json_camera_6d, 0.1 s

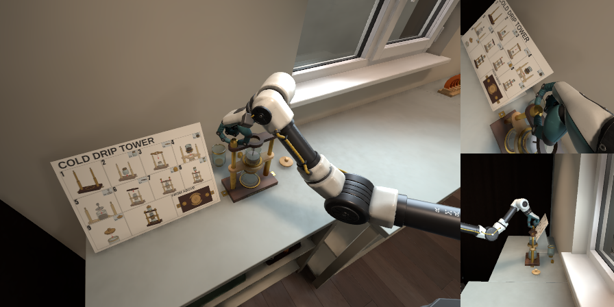R 13 -31 639, 1 72 69, -84 -38 40, 8, tips 12 31 108, 24 63 109, 6 45 70, -10 42 62, -22 41 56. Base. Camera 662, 1 -72 -69
{"arm": {"position": [0.013, -0.031, 0.639], "rotation": [-0.547, 0.585, -0.598, -0.837, -0.375, 0.399], "gripper": 0.008, "thumb": [0.012, 0.031, 0.108], "index": [0.024, 0.063, 0.109], "middle": [0.006, 0.045, 0.070], "ring": [-0.010, 0.042, 0.062], "little": [-0.022, 0.041, 0.056]}, "base": [0.000, 0.000, 0.000]}

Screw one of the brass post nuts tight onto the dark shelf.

{"arm": {"position": [0.012, -0.030, 0.640], "rotation": [-0.548, 0.585, -0.598, -0.837, -0.373, 0.401], "gripper": 0.000, "thumb": [0.020, 0.037, 0.104], "index": [0.019, 0.055, 0.105], "middle": [0.006, 0.045, 0.070], "ring": [-0.010, 0.042, 0.063], "little": [-0.021, 0.041, 0.055]}, "base": [0.000, 0.000, 0.000]}
